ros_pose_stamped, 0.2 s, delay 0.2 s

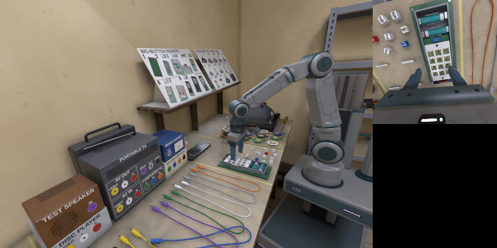R 356 -283 52, -1 -3 -100, 99 13 -1, 69. Base. Camera 981 121 479, -60 -73 -33, -75 66 -9
pose: {position: {x: 0.3557, y: -0.2826, z: 0.0522}, orientation: {x: 0.658, y: 0.752, z: -0.014, w: 0.007}}
gripper: {position: 0.0686}
base: {forward: 0.0000, left: 0.0000, turn_left: 0.000}

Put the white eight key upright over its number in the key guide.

pose: {position: {x: 0.2868, y: -0.3380, z: 0.0960}, orientation: {x: 0.814, y: 0.574, z: -0.057, w: 0.059}}
gripper: {position: 0.0209}
